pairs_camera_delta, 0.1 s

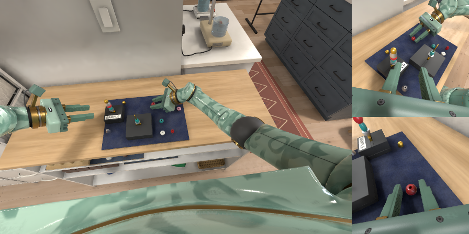R -109 -65 735, -82 16 55, 16 -86 49, 32. L -319 -18 538, 65 -13 75, 60 69 -40, 34. Base. Camera 621, 0 -52 -86

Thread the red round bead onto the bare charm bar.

R: position x=+0 y=+0 z=+0 grip=-10 | base forward=+0 left=+0 turn_left=+0.0
